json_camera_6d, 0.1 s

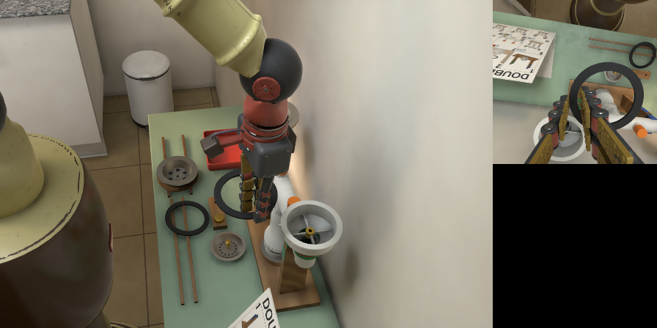R 18 73 831, -5 70 72, -37 -68 63, 17. Camera 1011, 2 -70 -71
{"arm": {"position": [0.018, 0.073, 0.831], "rotation": [-0.927, 0.237, -0.292, -0.373, -0.678, 0.633], "gripper": 0.017}}

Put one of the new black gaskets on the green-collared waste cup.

{"arm": {"position": [0.068, 0.068, 0.804], "rotation": [-0.945, 0.206, -0.254, -0.324, -0.683, 0.655], "gripper": 0.000}}
